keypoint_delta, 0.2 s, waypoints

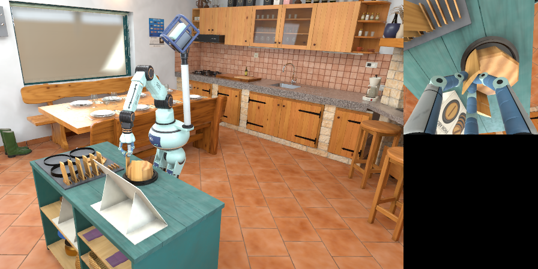R -447 740 1643, -4 100 -2, 100 3 -4, 5, tips 0 -14 147, 6 6 144, -5 6 144. Base. Camera 897, 1 34 94, 100 -3 0

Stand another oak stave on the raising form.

R502509500503500500493500500t500516492i489491492m512490492 B500500500
